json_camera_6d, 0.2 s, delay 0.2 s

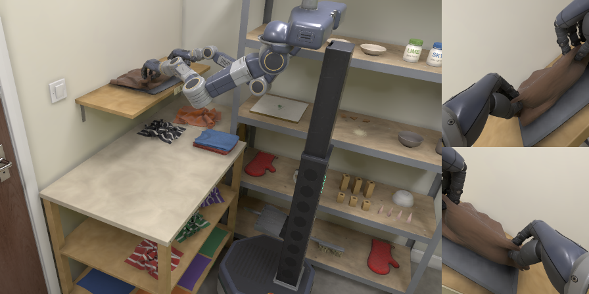R -261 -418 1935, -59 57 57, -73 -69 -6, 4, tips 15 33 125, 22 51 126, 8 52 127, -12 46 121, -28 49 109. L -341 -340 1796, -49 50 72, 59 80 -16, 2, tips 16 -36 124, 22 -52 126, 2 -52 126, -13 -47 121, -27 -49 109. Base. Camera 1837, 7 -86 -50
{"right": {"position": [-0.261, -0.418, 1.935], "rotation": [-0.357, 0.447, -0.820, -0.725, -0.686, -0.058], "gripper": 0.004, "thumb": [0.015, 0.033, 0.125], "index": [0.022, 0.051, 0.126], "middle": [0.008, 0.052, 0.127], "ring": [-0.012, 0.046, 0.121], "little": [-0.028, 0.049, 0.109]}, "left": {"position": [-0.341, -0.340, 1.796], "rotation": [0.649, -0.346, 0.677, 0.586, 0.796, -0.156], "gripper": 0.002, "thumb": [0.016, -0.036, 0.124], "index": [0.022, -0.052, 0.126], "middle": [0.002, -0.052, 0.126], "ring": [-0.013, -0.047, 0.121], "little": [-0.027, -0.049, 0.109]}, "base": [0.000, 0.000, 0.000]}

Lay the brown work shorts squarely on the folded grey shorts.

{"right": {"position": [-0.238, -0.391, 1.940], "rotation": [-0.358, 0.450, -0.818, -0.788, -0.616, 0.006], "gripper": 0.000, "thumb": [0.020, 0.073, 0.105], "index": [0.018, 0.028, 0.114], "middle": [0.005, 0.038, 0.119], "ring": [-0.011, 0.043, 0.119], "little": [-0.027, 0.049, 0.109]}, "left": {"position": [-0.319, -0.313, 1.801], "rotation": [0.662, -0.337, 0.670, 0.625, 0.742, -0.243], "gripper": 0.001, "thumb": [0.020, -0.074, 0.105], "index": [0.018, -0.027, 0.114], "middle": [0.005, -0.040, 0.120], "ring": [-0.013, -0.047, 0.121], "little": [-0.027, -0.049, 0.108]}, "base": [0.000, 0.000, 0.000]}
